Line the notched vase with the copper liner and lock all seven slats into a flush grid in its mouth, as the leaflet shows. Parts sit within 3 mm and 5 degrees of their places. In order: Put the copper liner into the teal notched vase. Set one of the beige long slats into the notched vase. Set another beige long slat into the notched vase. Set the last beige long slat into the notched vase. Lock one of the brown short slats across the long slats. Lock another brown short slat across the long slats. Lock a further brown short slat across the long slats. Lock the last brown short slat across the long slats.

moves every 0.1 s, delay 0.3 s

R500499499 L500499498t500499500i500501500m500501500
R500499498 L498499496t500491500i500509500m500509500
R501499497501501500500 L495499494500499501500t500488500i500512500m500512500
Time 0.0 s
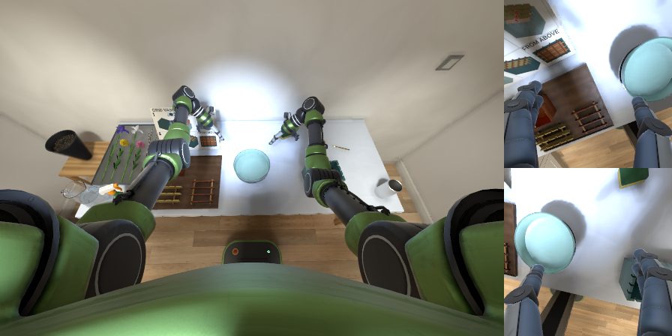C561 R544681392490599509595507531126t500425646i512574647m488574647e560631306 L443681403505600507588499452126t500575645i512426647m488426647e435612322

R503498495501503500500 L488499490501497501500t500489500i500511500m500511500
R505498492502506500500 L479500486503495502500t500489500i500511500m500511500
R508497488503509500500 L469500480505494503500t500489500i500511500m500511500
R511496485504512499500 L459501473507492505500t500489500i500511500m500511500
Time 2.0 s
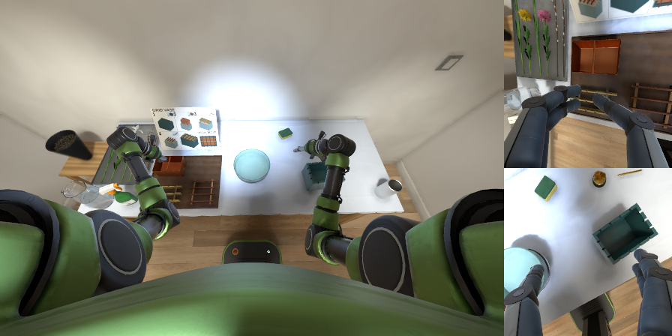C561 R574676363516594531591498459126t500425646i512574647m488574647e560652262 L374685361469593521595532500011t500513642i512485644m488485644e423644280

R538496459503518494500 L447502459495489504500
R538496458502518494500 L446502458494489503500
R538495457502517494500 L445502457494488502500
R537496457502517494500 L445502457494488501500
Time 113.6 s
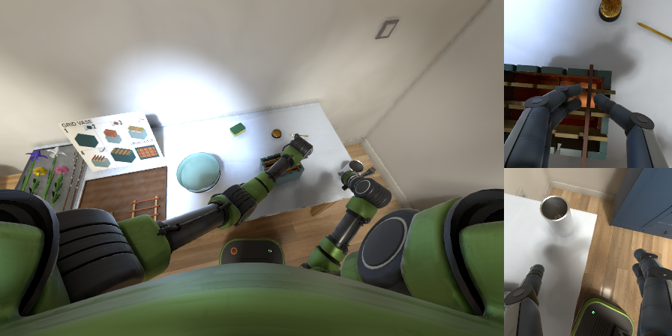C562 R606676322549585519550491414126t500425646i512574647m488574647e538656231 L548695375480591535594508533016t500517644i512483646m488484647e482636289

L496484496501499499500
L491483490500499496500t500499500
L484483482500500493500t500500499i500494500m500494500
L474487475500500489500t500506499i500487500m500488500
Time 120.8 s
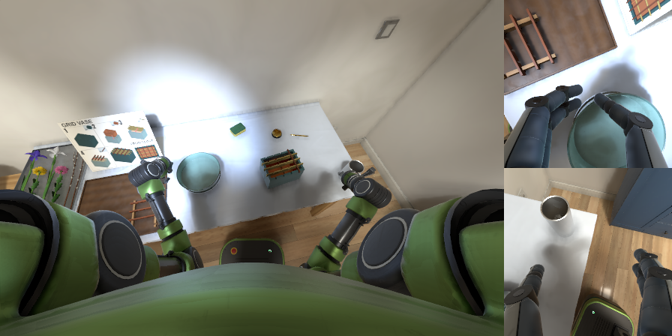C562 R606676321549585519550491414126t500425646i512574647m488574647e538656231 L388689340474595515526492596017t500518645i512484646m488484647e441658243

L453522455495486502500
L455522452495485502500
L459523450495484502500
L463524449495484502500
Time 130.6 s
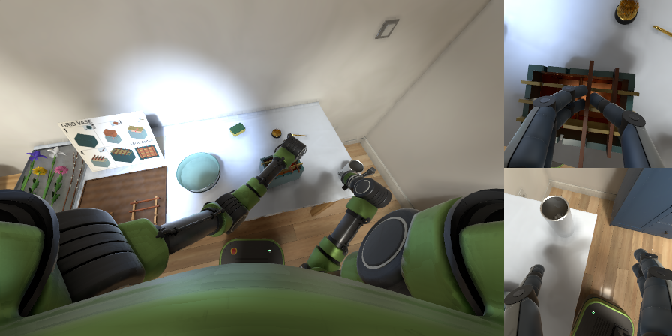C562 R606676321549585519550491414126t500425646i512574647m488574647e538656231 L539691370478592533593510535001t500509645i512491647m488491646e475642283

hold
L498499499
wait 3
L498500499t500491497i500510496
L498501499502500500500t500493498i500508497m500508496
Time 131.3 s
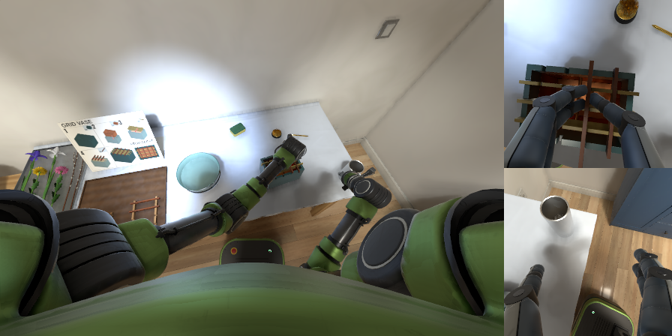C562 R606676321549585519550491414126t500425646i512574647m488574647e538656231 L539691370478592533593510535001t500509645i512491647m488491646e475642283

L498502499503500500500t500494498i500507497m500507497
L498504499503500500500t500494498i500505498m500505498
L498506499503500500500t500495498i500504498m500503498
L499507499
L499507499m500503499
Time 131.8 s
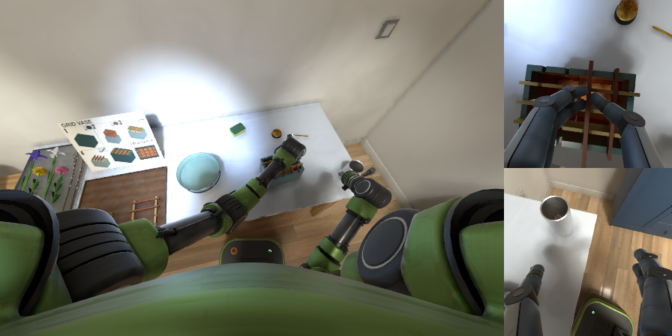C562 R606676321549585519550491414126t500425646i512574647m488574647e538656231 L538692370478591534593509535001t500510646i512492646m488492646e474643282

L499505499t500496499i500504499
L499504499t500497499i500503499m500503499
L499502499t500499499i500502499m500501499
L499499499t500501500i500500499m500500499
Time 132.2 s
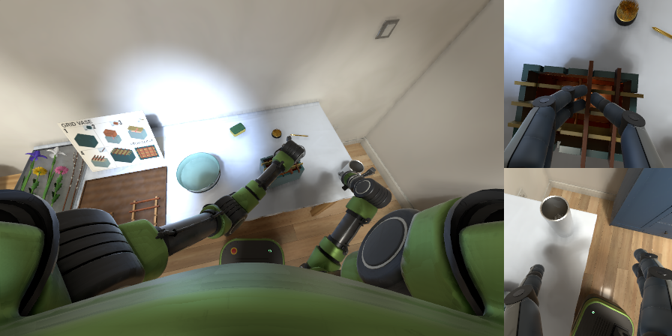C562 R606676321549585519550491414126t500425646i512574647m488574647e538656231 L538694370478590536593509535002t500510646i512491646m488491646e474643281

Lt500503501i500499500m500498500
Lt500504500i500497500m500497500
Lt500505500i500496500m500496500
Lt500508500i500495500m500495501
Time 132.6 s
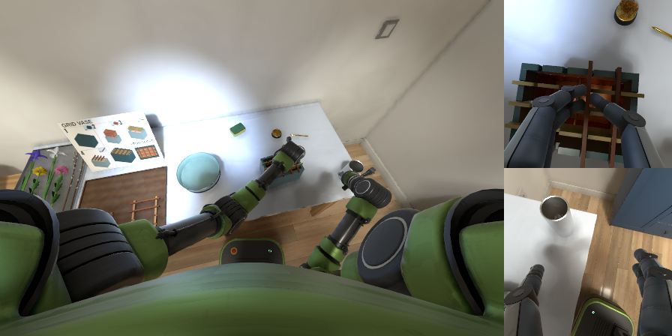C562 R606676321549585519550491414126t500425646i512574647m488574647e538656231 L538695370478590537593508535003t500510645i512490647m488490646e474644282

Lt500507500m500497501
Lm500498501
L499498499t500503500
L499497499m500499500
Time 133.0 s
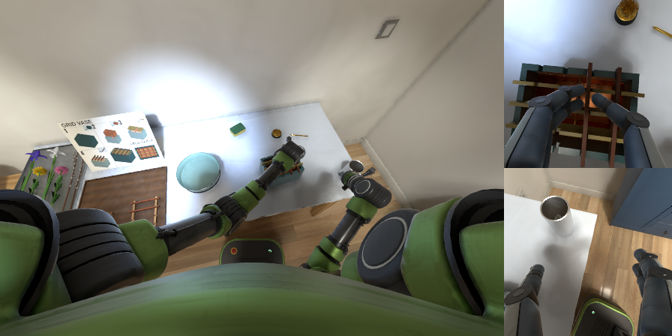C562 R606676321549585519550491414126t500425646i512574647m488574647e538656231 L538695370478590536593509535012t500515645i512486647m488486646e474644281

Lt500500501
Lt500498500
hold
Lt500498500
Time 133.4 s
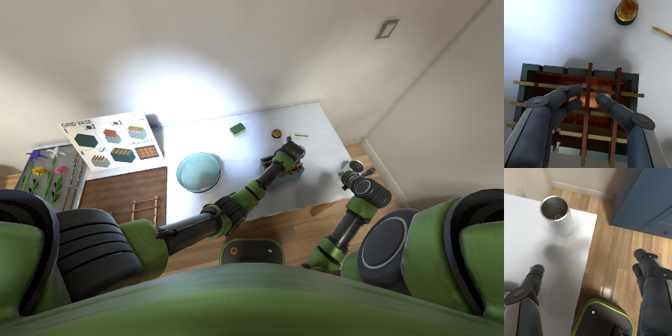C562 R606676321549585519550491414126t500425646i512574647m488574647e538656231 L538694370478590536593509535019t500520645i512484647m488484647e474644281

hold
Lt500499500
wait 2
L502499500
L504499501
L505499502
L505499501
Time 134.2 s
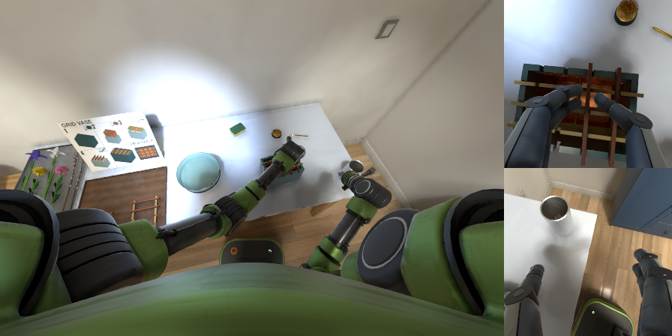C562 R606676321549585519550491414126t500425646i512574647m488574647e538656231 L538694370478590536593509535017t500518646i512484647m488484647e474644281

hold
hold
L497499499
L495499498
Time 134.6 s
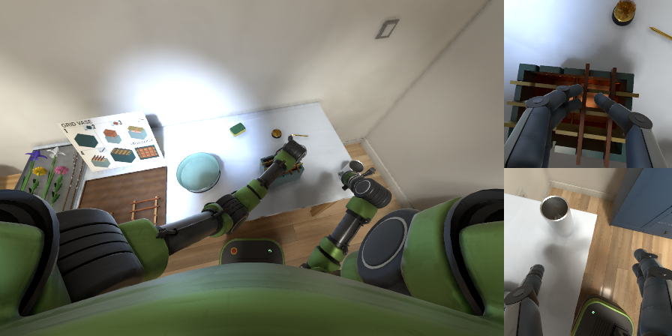C562 R606676321549585519550491414126t500425646i512574647m488574647e538656231 L540694371478590536593509535017t500518646i512484647m488484647e475642282

L493499497
L493499497
hold
hold
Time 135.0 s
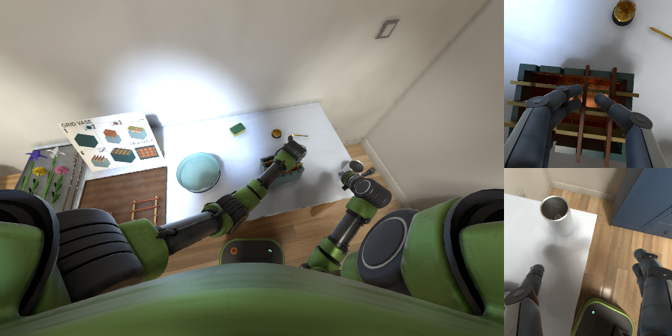C562 R606676321549585519550491414126t500425646i512574647m488574647e538656231 L540694371478590536593509535017t500518646i512484647m488484647e475643282

hold
L499499499
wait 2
L498495499
L497491498500499500500
L489486497500497499500
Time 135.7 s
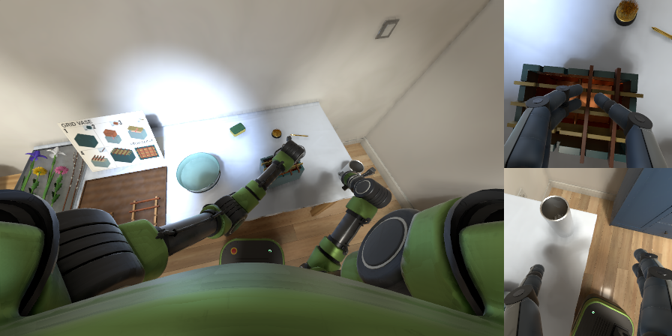C562 R606676321549585519550491414126t500425646i512574647m488574647e538656231 L538694370478590536593509535017t500518646i512484647m488484647e474644281

L480484496500495500500
L465485494500493500500
L452489492499490500500
L440493489499487499500
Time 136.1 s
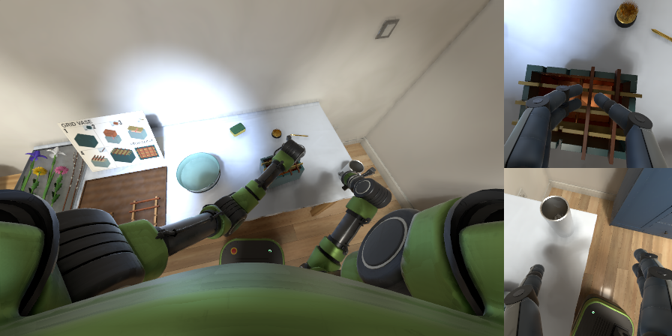C562 R606676321549585519550491414126t500425646i512574647m488574647e538656231 L537692370478591536593508536017t500518646i512484647m488484647e473644281

L434496488499486499500
L431497487499485500500
L430498486499485500500
L430499485499485500500
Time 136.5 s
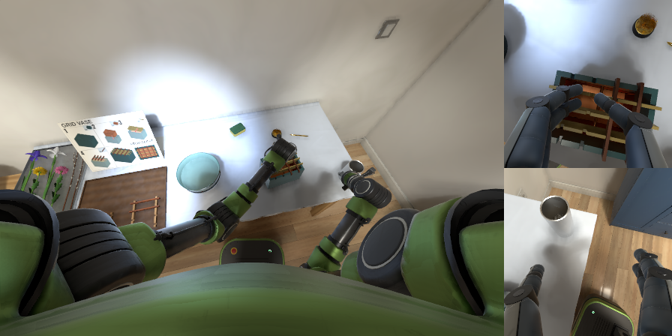C562 R606676321549585519550491414126t500425646i512574647m488574647e538656231 L524688368475591533589508546017t500518646i512484647m488484647e466649276

L429499484499485500500
L429499484499485500500
L429498484499485500500
L430499483499485500500
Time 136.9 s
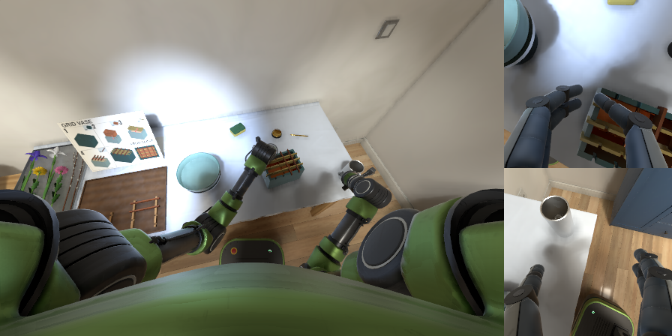C562 R606676321549585519550491414126t500425646i512574647m488574647e538656231 L501687363471592527580507560017t500518646i512484647m488484647e455654268

L431499483500486500500
L432499482499486500500
L432499481499486500500
L432499480499486500500
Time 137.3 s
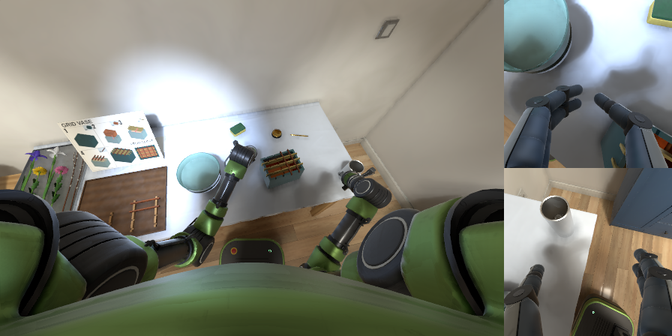C562 R606676321549585519550491414126t500425646i512574647m488574647e538656231 L477687358468592521568507573017t500518646i512484647m488484647e446657259

L431499480500486501500
L431499479500486500500
L431499478500486500500
L432499477500486500500
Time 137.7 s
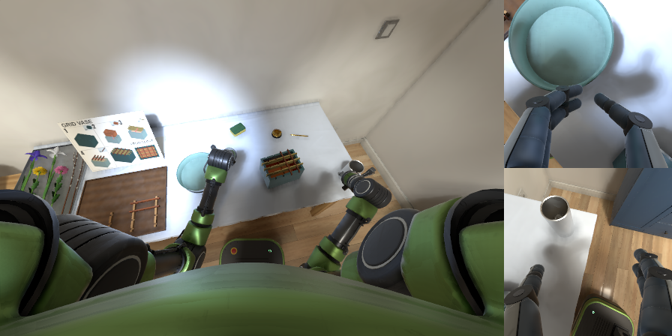C562 R606676321549585519550491414126t500425646i512574647m488574647e538656231 L454687352466593515556508583017t500518646i512484647m488484647e440658249

L433499477499486500500
L434499477499486500500
L434500475499486500500
L434501474500486500500
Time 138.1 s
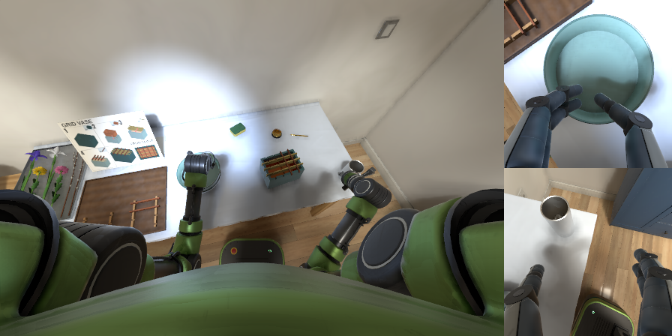C562 R606676321549585519550491414126t500425646i512574647m488574647e538656231 L431687345465593509542507590017t500518646i512484647m488484647e439658241

L434503473500486500500
L435508472500486500500
L436513472500486500500
L438519472500486500500
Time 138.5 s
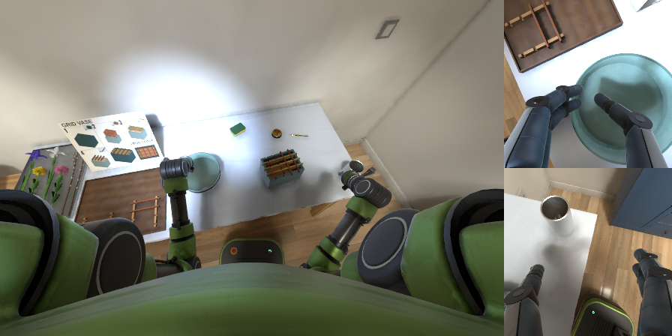C562 R606676321549585519550491414126t500425646i512574647m488574647e538656231 L409687337465594502527508596017t500518646i512484647m488484647e441658237

L439523472500487500500
L441526472499487500500
L441527472500487500500
L442528471500486500500
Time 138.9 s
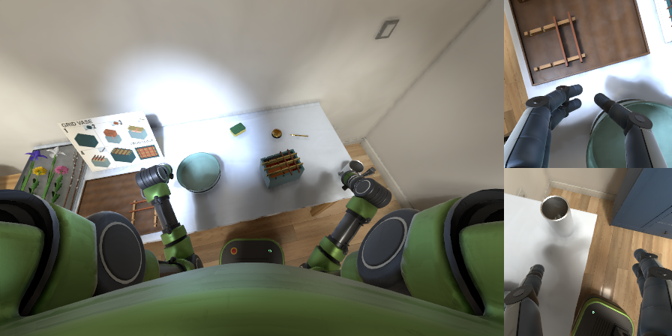C562 R606676322549585519550491414126t500425646i512574647m488574647e538656231 L387691327466594497511507599017t500518646i512484647m488484647e444658238

L443528471500486500500
L446528472500487500500
L450529474500488500500
L460527479500490500500
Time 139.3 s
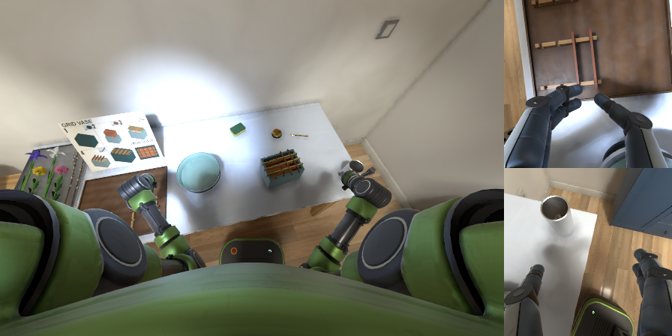C562 R606676321549585519550491414126t500425646i512574647m488574647e538656231 L368700318468594492496508600017t500518646i512484647m488484647e443658241

L472525485500492501500
L484519491
L493513495
L498507498
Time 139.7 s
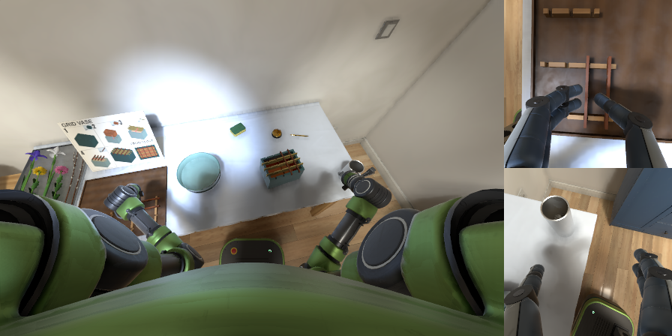C562 R606676321549585519550491414126t500425646i512574647m488574647e539656231 L351709309470595487482508598017t500518646i512484647m488484647e439658246

L500503499500500500500
hold
hold
hold
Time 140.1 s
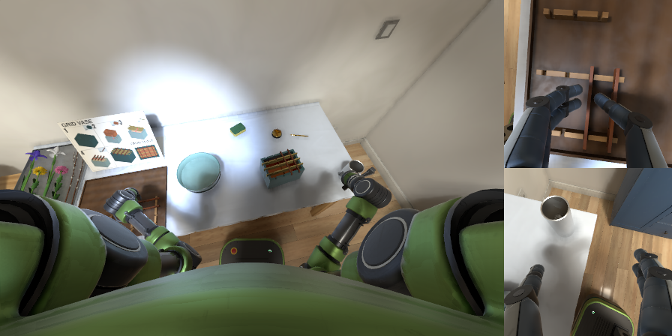C562 R606676321549585519550491414126t500425646i512574647m488574647e539656231 L347715307470594486478508597017t500518646i512484647m488484647e437658247

hold
hold
L501499500
L502499500
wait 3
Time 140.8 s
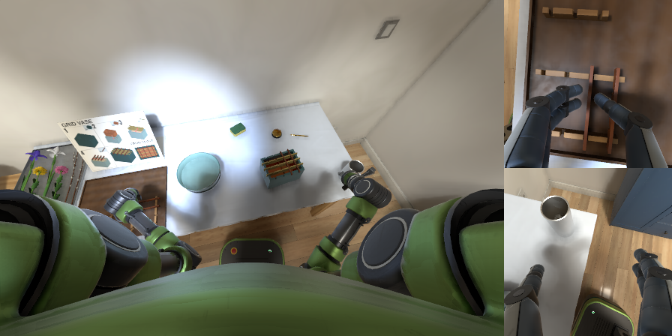C562 R606676321549585519550491414126t500425646i512574647m488574647e538656231 L347715307470594486478508597017t500518646i512484647m488484647e437658247

L500503499
L500508499
L500515499
L501518500t500499500i500501500m500501500
L501517500
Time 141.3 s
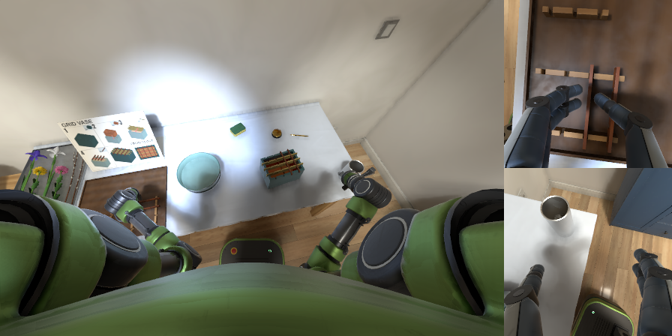C562 R606676321549585519550491414126t500425646i512574647m488574647e538656231 L347715307470594486478508597017t500518646i512484647m488484647e437658247

L501512500
hold
L500502499
hold
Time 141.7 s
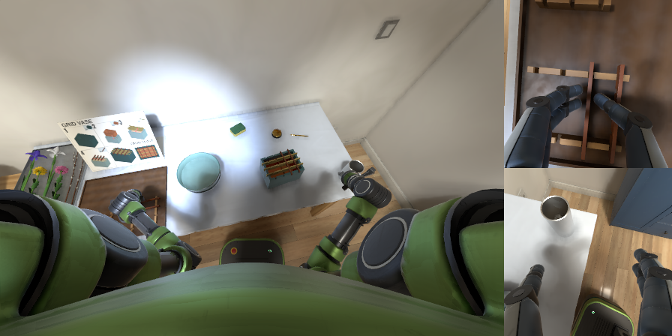C562 R606676321549585519550491414126t500425646i512574647m488574647e539656231 L347721307470594486478508597015t500517646i512484647m488484647e437658247

Lt500495500i500505500m500504500
Lm500505500
Lt500495500i500506500m500505500
Lt500494500i500506500m500505500
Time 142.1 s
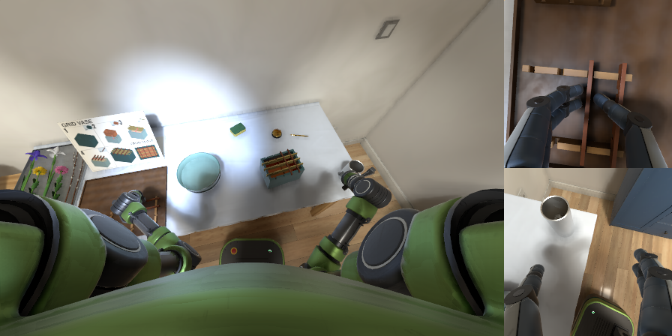C562 R606676321549585519550491414126t500425646i512574647m488574647e539656231 L347722307470594486478508597015t500517646i512485647m488485647e437658247

Lt500495500i500506500m500505500
Lt500500499i500501500m500505500
L501500499t500496498i500504498m500503499
Lt500490495i500508496m500505497
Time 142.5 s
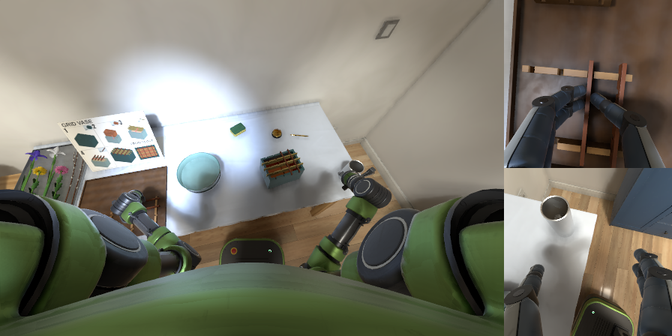C562 R606676321549585519550491414126t500425646i512574647m488574647e539656231 L347722307470594486478508597004t500511646i512490647m488490647e437658247

Lt500485493i500511495m500508495
hold
Li500511495m500509496
hold
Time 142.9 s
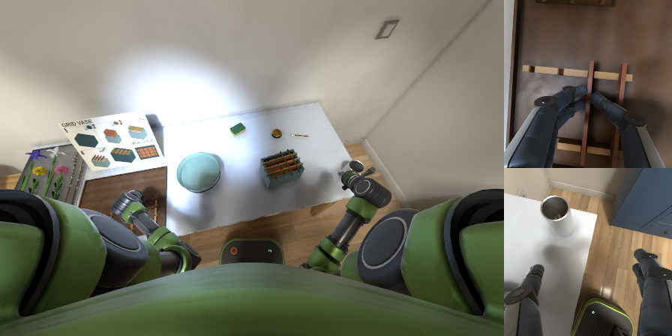C562 R606676322549585519550491414126t500425646i512574647m488574647e538656231 L347723307470594486478508597002t500511646i512492647m488492647e437658247

hold
L500495499500501500500
L502489500
L506480503500502500500
L513472507500504500500
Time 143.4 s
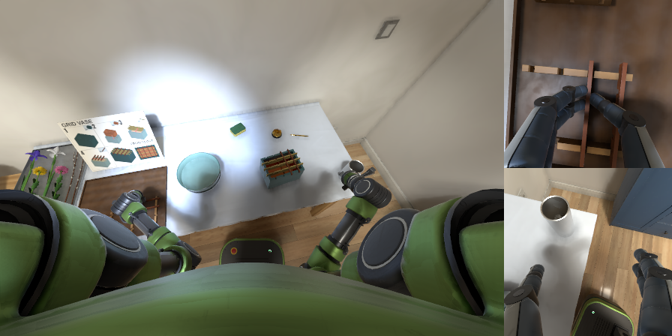C562 R606676321549585519550491414126t500425646i512574647m488574647e539656231 L347723307470594486478508597001t500510645i512492647m488492646e437658247

L522463512500506501500
L532457517500509501500
L540454521500510501500
L545453525500512500500
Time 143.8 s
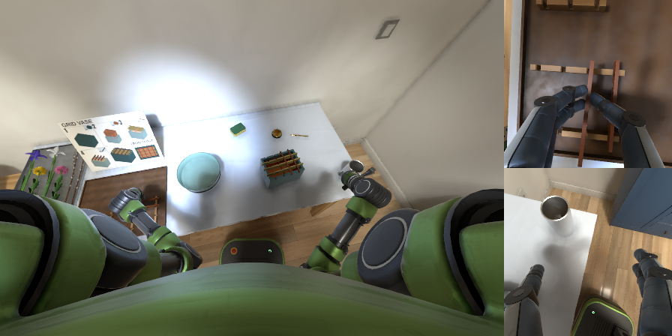C562 R606676321549585519550491414126t500425646i512574647m488574647e539656231 L350716309470594487481508598001t500509645i512492647m488492646e438658247

L548453526500512500500
L550455527500513500500
L554461527500513500500
L557468528500514500500
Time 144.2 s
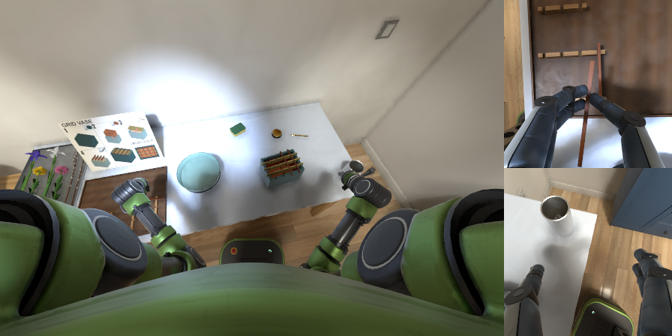C562 R606676322549585519550491414126t500425646i512574647m488574647e538656231 L363701316467594490493508599001t500509645i512492647m488492646e442658243

L561478528500515500500
L564486529500515500500
L566493529500515500500
L567497529501515500500
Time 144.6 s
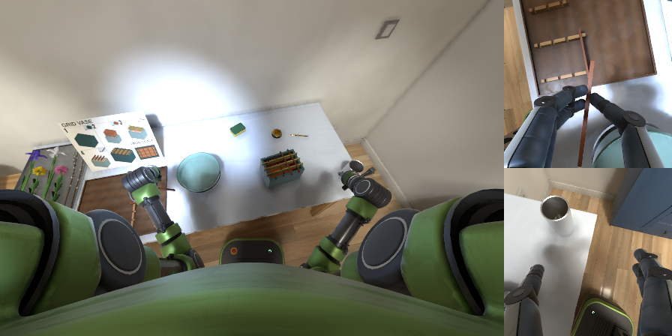C562 R606676321549585519550491414126t500425646i512574647m488574647e538656231 L381688326465594495508508599001t500509645i512492647m488492646e443658241

L567499527501515499500
L568500526501515499500
L568500525500515499500
L569500524500515500500
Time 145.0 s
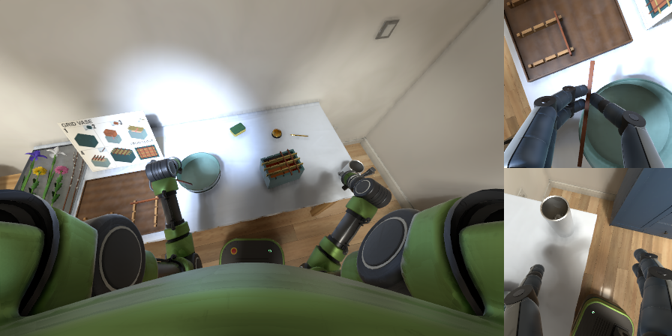C562 R606676322549585519550491414126t500425646i512574647m488574647e538656231 L402685336464593501525508597001t500509645i512492647m488491646e442658239

L570500522501515500500
L570501521501515500500
L570501520501515500500
L571502519501515499500t500488495
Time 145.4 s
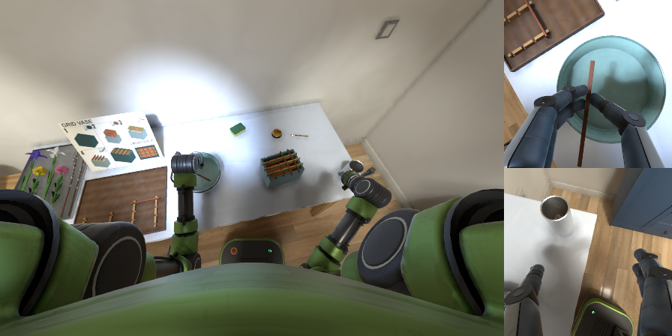C562 R606676322549585519550491414126t500425646i512574647m488574647e538656231 L425685345464593507541509591001t500509645i512492647m488491646e440658241

L571502518501515499500
L571502517500516499500
L572502516500516500500
L572501515501516500500
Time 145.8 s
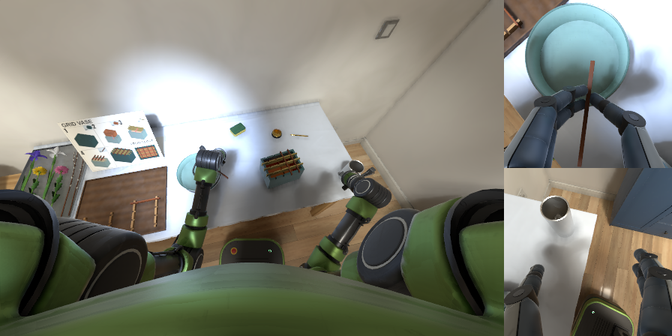C562 R606676321549585519550491414126t500425646i512574647m488574647e538656231 L448686352465593514556508583001t500510645i512492647m488491646e440658247

L573502514501516500500
L572501513501516499500
L572502512501516499500
L572501511501516499500
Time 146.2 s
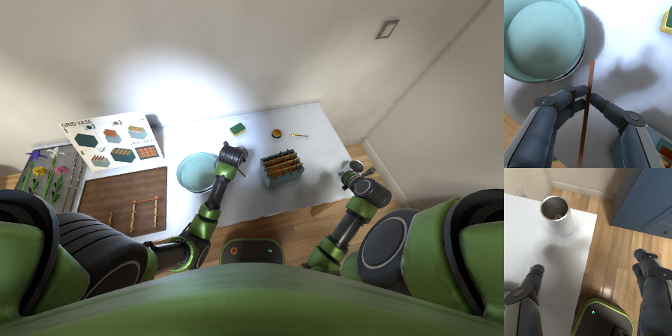C562 R606676321549585519550491414126t500425646i512574647m488574647e538656231 L472687357468592521570508571001t500510645i512492647m488492646e444657256

L570501510501516500500
L567501509500516500500
L560501507500515499500
L554501506501513499500
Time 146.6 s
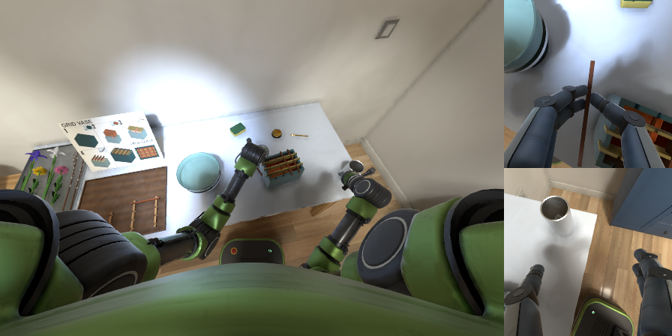C562 R606676321549585519550491414126t500425646i512574647m488574647e538656231 L497687362472592527582508557001t500510645i512492647m488492646e451655265

L546502505501511499500
L539503504501510499500
L529505502500508499500
L521506501500506499500
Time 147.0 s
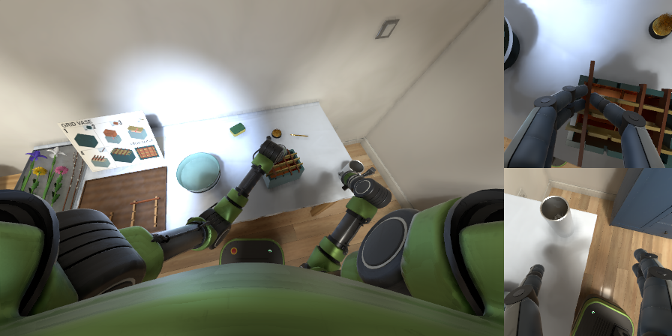C562 R606676321549585519550491414126t500425646i512574647m488574647e538656231 L517688365476592532590508543001t500510645i512492647m488492646e460652272

L512506500
L506505500
hold
L500501499
